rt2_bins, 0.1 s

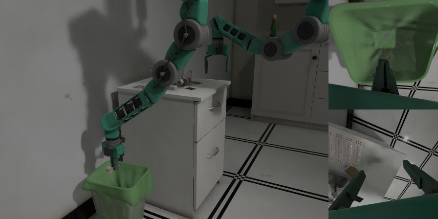R 475 26 710, 0 0 -100, 0 -100 0, 104. L 186 578 298, 0 0 -100, -69 -73 0, 2. Base. Camera -1016 415 962, 95 -6 -29, -7 -100 -2

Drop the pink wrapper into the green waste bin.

0 128 128 128 128 128 128 0 128 128 128 128 128 128 152 128 128 128
